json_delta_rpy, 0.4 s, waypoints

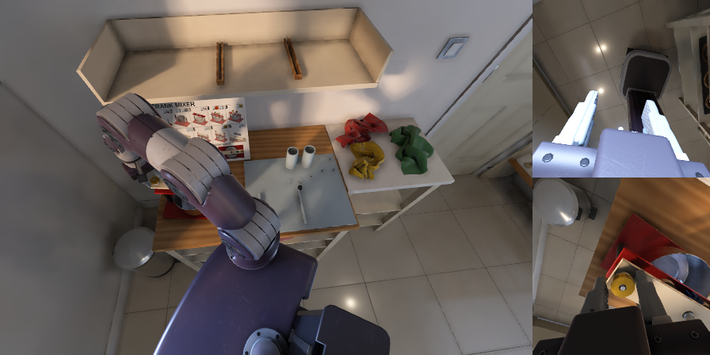R 527 -287 192, 0 0 -100, -43 -90 0, 38. L 261 250 293, 0 0 -100, 0 -100 0, 60. Base. Head -67 58. Camera -30 -63 895, 21 -49 -85, -92 -40 0

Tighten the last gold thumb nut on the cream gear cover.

{"right": {"position": {"x": -0.5, "y": -0.8, "z": 0.1}, "rotation": {"roll": 0.0, "pitch": 0.0, "yaw": -0.3}, "grip": 0.26}, "left": {"position": {"x": -0.5, "y": -0.1, "z": 0.2}}, "base": {"forward": -0.8, "left": -0.1, "turn_left": 0.0}, "head": {"pan": 1.0, "tilt": -0.1}}
